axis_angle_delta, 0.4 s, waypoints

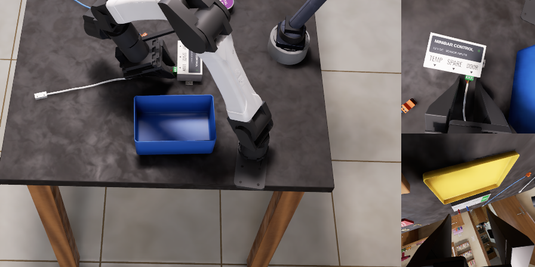R 315 -346 119, 59 39 -71, -34 91 22, 75. L 278 128 21, -42 -5 -91, -15 99 2, 34. Camera 172 1020 1308, 1 -49 -87, -99 -13 6

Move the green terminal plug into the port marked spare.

left position: 0.0 0.1 0.0; rotation: 0.19 -0.05 -0.98 0.3; gripper: 0.4
